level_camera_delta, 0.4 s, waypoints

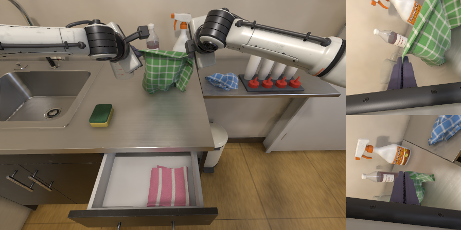R 69 265 571, -9 57 81, 23 81 -54, 2. L -132 265 572, 8 49 87, 51 72 -46, 2. Base. Head 0 46. Camera 1371, 0 72 70, 100 0 0

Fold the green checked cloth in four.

R501528469500500500501 L499528468500500500501 B500500500 E500500
